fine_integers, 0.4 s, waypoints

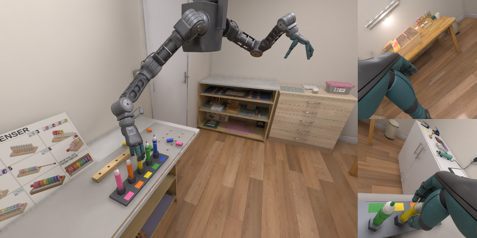R 88 -751 121, 0 1 -100, 91 -41 0, 31, tips 15 24 125, 24 70 126, 6 70 125, -10 40 66. L 543 168 477, 0 0 -100, -100 0 0, 96, tips 15 12 123, 21 -106 124, 4 -106 125, -13 -107 122. Base. Camera 571 -1109 570, -53 73 -43, 81 58 -1
8759,-75115,12122,-26371,-16992,-69,3084,1529,2389,12466,2368,6986,12558,640,6960,12521,-1036,4048,6575,54276,16821,47727,22211,-22202,2,9600,1511,1200,12309,2107,-10568,12422,401,-10622,12529,-1250,-10689,12155,0,0,0

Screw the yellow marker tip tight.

8913,-75250,12336,-21262,-23174,-149,3079,1522,2349,12390,2417,6971,12489,638,6966,12517,-1039,4081,6558,54261,16799,47719,22222,-22202,3,9600,1511,1199,12309,2107,-10566,12423,401,-10621,12529,-1250,-10690,12154,0,-47,0
